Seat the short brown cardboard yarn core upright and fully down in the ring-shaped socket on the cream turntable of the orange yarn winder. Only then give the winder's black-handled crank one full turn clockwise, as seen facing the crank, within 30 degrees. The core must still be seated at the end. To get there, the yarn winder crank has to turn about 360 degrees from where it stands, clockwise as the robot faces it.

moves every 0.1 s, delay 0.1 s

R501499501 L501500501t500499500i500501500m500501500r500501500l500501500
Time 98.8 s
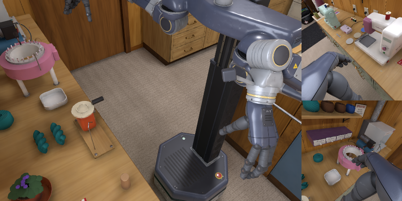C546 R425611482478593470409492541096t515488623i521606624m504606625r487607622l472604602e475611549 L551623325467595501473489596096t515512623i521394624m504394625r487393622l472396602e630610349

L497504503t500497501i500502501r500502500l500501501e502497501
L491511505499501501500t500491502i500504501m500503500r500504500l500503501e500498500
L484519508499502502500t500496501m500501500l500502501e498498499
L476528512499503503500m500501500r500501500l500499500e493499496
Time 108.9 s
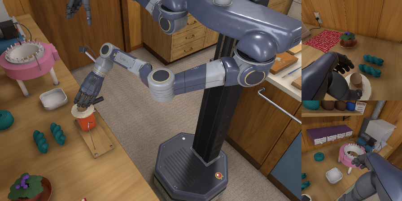C546 R426615480479592467410494543091t515495625i521600625m504602625r488602622l472602604e478609551 L424678431449585511520499598056t515489624i521417626m504417625r488417622l473415610e511633397

R510533483494502498500t500501499i500497500r500495500l500498501e496516500 L523477478500497500500m500497500r500497500l500495499
R511540478493503498500r500496500l500499501e492522498 L528483469500496500500t500503500i499497500m500497500e509493464
R512544475492503498500t500501499i500498499m500495500r500495500l501494503e491524496 L532488464500495500500t500503500i499497500m500497500r500497500l500498499e513495460
R513546476492503497500t500503499m500495500r500496500e491527495 L534491461500495499500e515497461
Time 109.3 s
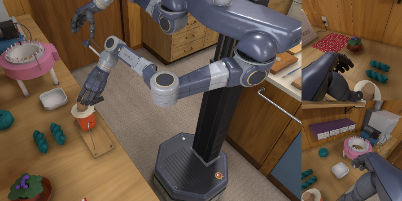C546 R429629473480590460411500546083t515498625i521597626m504598625r488596622l472599605e477614551 L433668422448585509516499599064t515493624i521414626m504414626r488413622l473412610e514628385

R514546476492503497500t500504500m500495500r500495500l500497501e490528494 L534491462500495499500t500503500i500497500m500497500r500497500l499495498e518500462
R514546477491503497500t500505500i500496500m500495500r500496500l500497501e492529492 L534491462500495500500e521500463
R513546476491503497500t500506500i500495500m500495500r500495500l500495502e492530490 L534491462500495500500t500503500i500497500m500497500r500497500l499494498e523499465
R513546476492503497500i500495500m500495500r500496500l500495502e493531489 L534491462500495500500e523498466
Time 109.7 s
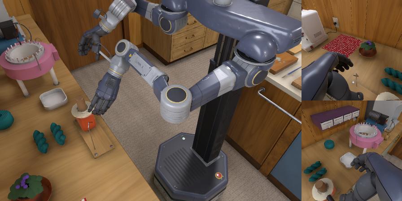C546 R434650462482585450413510549075t515502624i521593625m504592625r488590622l472593607e473627548 L447664406447585505509499600070t515496624i521410626m504410626r488410622l473412610e521627368

R513546476492503497500t500505500i500495500m500495500r500495500l500493501e494533487 L534491462500495499500t500503500i500498500m500497500r500498500l499494498e527498469
R512545477492503498500t500505500i500495500m500495500r500496500e497533487 L534491462500495499500m500498500e528499470
R510543480493503498500t500505500i500495500m500495500r500495500l500497500e500532488 L534491463500495500500t500502500i500498500m500498500r500498500l500497499e530499471
R508535485495504498500t500505500i500495500m500495500r500496500l500497500e500526489 L532491464500495500500e530498474
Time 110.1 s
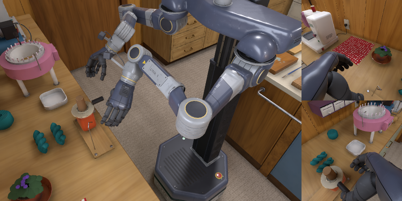C546 R439670451483578440416520551062t515509624i521586625m504585625r488584622l473585610e471641543 L462660389447585502502499600076t515499625i521408626m504407626r488408622l472406608e533627354

R504528490497504499500t500504500i500495500m500495500r500495500l500496500e500519491 L530492467500495500500t500502500i500498500m500499500r500498500l500499499e531493476
R501523494498504500500t500504500i500495500m500495500r500496500e501515491 L524494474500496500500t500501500m500499500e526490482
R500521495499505500500t500504500i500495500m500495500r500495500l500496500e499513490 L516496483e519488488
R498521497500506500500t500504500i500495500m500495500r500496500l500496500e498512489 L508497492500499499500e510491494
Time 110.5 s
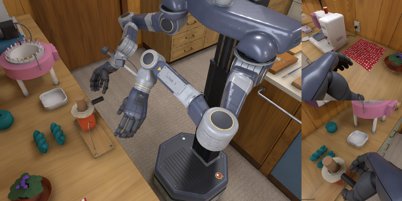C546 R441684445481575437420525554050t515514624i521580625m504579625r488579622l473581609e472650539 L474657375447585498495499600079t515501624i521406626m504406626r487406622l473407608e546624343

R497521497501506500500t500504500i500496500m500497500e497512489 L503499497
R497520498500505500500t500506500i500497500e499511490
R498517498500504500500t501513498i500493499m500496499
R500509499500503500500t500502500i500498500m500499500
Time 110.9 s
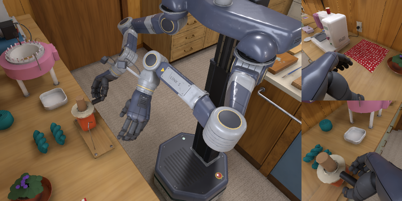C546 R439693444476575439425525561040t515519624i521575625m504575625r488575622l473577609e472655535 L476656373448585498494499600079t515501624i521406626m504406626r487405622l473408608e549622342

R501502500t500497500i500501500m500501500
Rt499493501
Rm500501500
hold
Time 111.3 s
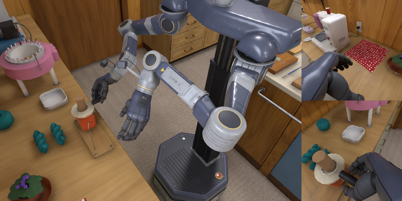C546 R439696444474575439426525563038t515521624i521573625m504574625r488575622l473577609e472657534 L476656373448585498494499600079t515501624i521406626m504406626r487405622l473408608e549622342

hold
hold
R502499500
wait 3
R498499505t500505500i500495500m500495500r500495500l500496500
R494499511
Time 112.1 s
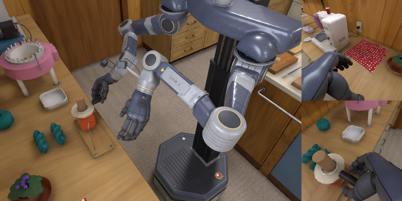C546 R439696444474575439426525563040t515519624i521574625m504574625r488575622l473577609e472657534 L476656373448585498494499600079t515501624i521406626m504406626r487405622l473408608e549622342

R491500515t500502500i500499500m500498500r500495500l500495500
R489503518t500508499i500498500m500500499r500495500l500495500e510492517
R488508520t501515497i500494499m500498499e512493517
R488513520t501521495i500491498m500496499r500498500e513496516
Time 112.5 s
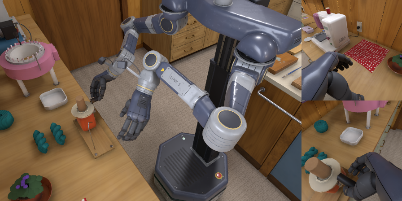C546 R435696449474575439426525563033t515522624i521570625m504571625r488569622l472571609e475655540 L476656373448585498494499600079t515501624i521406626m504406626r487405622l473408608e549622342

R490517517t501514496e513500512
R492519514t499490502i500504501m500500501r500503500l500502500e511502509
R494523510t498482504e509505505
R497525506t498480504e507508501
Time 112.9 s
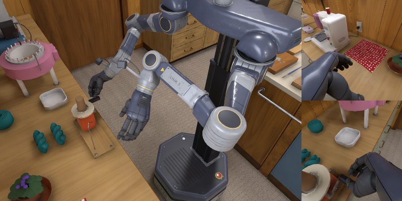C546 R430703457474575439426525563012t516538621i521563624m504567624r488567622l472570609e481654546 L476656373448585498494499600079t515501624i521406626m504406626r487405622l473408608e549622342

R501525500t499491501e505512496
R505525495e503515493
R509522489t499501500e500516489
R512517484t499502500e498516486
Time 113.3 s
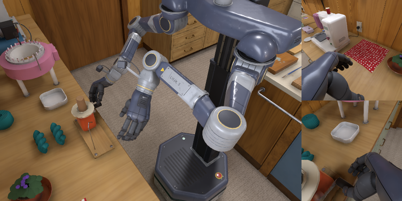C546 R430715457474575439426525563033t515520625i521568625m504568625r488570622l472571609e484659545 L476656373448585498494499600079t515501624i521406626m504406626r487405622l473408608e549622342

R514508481t499502500
R515501479t499502500e500520482
R516500477t500502500e505525481
R516503478t500503500e504522480
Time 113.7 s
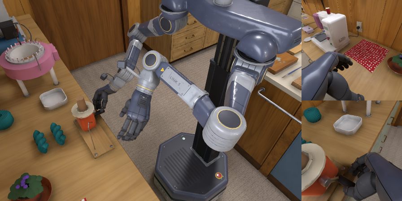C546 R436719448474575439426525563031t514522625i521568625m504568625r488570622l472571609e485670537 L476656373448585498494499600079t515501624i521406626m504406626r487405622l473408608e549622342

R516504478e500516479
R516504477e497513479
R516500477
R516496478
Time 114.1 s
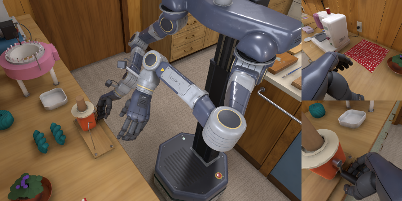C546 R442721440474575440426525563029t515525625i521569625m504570625r488570622l472571609e484675530 L476656373448585498494499600079t515501624i521406626m504406626r487405622l473408608e549622342

R515491479
R514485481
R510479486i500497500e492502485
R506475492e491498489
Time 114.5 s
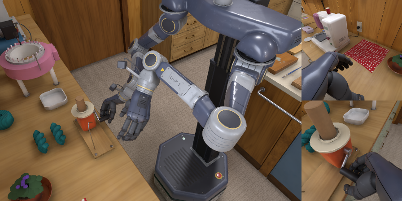C546 R448717431474575440426525563030t515525625i521571626m504569625r488570622l472571609e484679521 L476656373448585498494499600079t515501624i521406626m504406626r487405622l473408608e549622342

R501473500e492496496
R497474506i501496499e494494503
R492478513e496492509
R489482518
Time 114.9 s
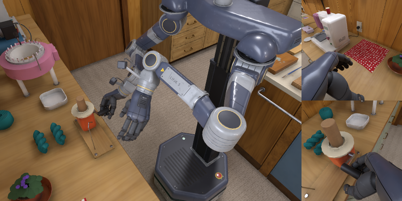C546 R448707430474575439426525563029t515525625i521570626m504569625r488570622l472571609e480678519 L476656373448585498494499600079t515501624i521406626m504406626r487405622l473408608e549622342

R488485520
R488487520
R489489519i499501500e501490517
R489489517t500504499
